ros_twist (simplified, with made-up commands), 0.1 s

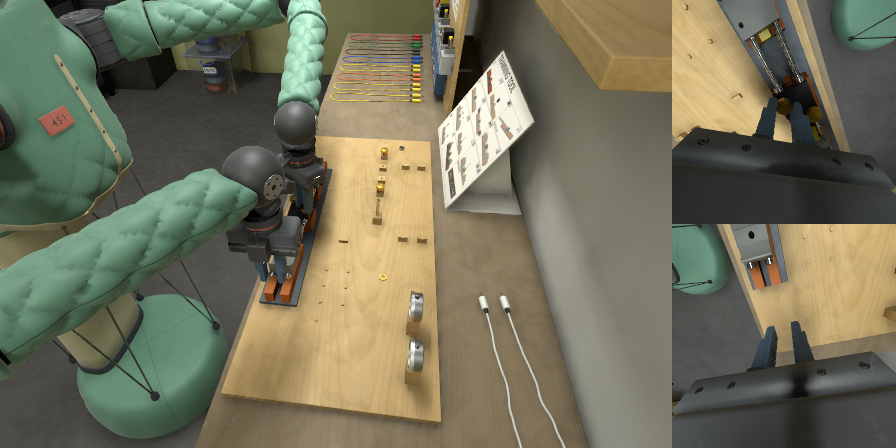R 668 -280 164, 1 0 -100, 100 1 1, 21. L 662 -8 99, 0 0 -100, -77 64 0, 20. Base. Camera 866 -743 720, -13 73 -67, 99 15 -3

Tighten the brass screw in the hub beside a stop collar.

right_twist: {linear: {x: 0.000, y: 0.000, z: 0.000}, angular: {x: 0.00, y: 0.00, z: 0.00}}
right_gripper: {position: 0.021}
left_twist: {linear: {x: 0.000, y: 0.000, z: 0.000}, angular: {x: 0.00, y: 0.00, z: -2.01}}
left_gripper: {position: 0.011}
cmd_vel: {linear: {x: 0.000, y: 0.000}, angular: {z: 0.00}}
